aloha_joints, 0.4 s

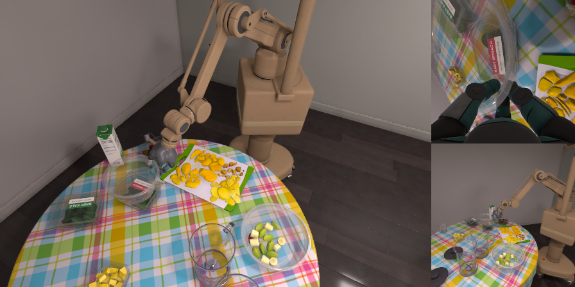R joints -50 64 141 -7 60 -154, 532 553 134, 41 32 -86, -79 -34 -50, 5, tips 0 -17 120, 9 5 120, -10 6 120. Torso joints 104. Camera 314 1136 876, -1 -70 -71, -100 1 0
[-0.864, 1.110, 2.462, -0.123, 1.041, -2.683, 0.04, 0.000, -0.017, 0.120, 0.009, 0.005, 0.120, -0.010, 0.006, 0.120, 0.104]

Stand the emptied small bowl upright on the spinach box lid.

[-0.864, 1.111, 2.461, -0.122, 1.042, -2.683, 0.26, 0.000, -0.032, 0.119, 0.023, 0.013, 0.120, -0.023, 0.013, 0.120, 0.104]
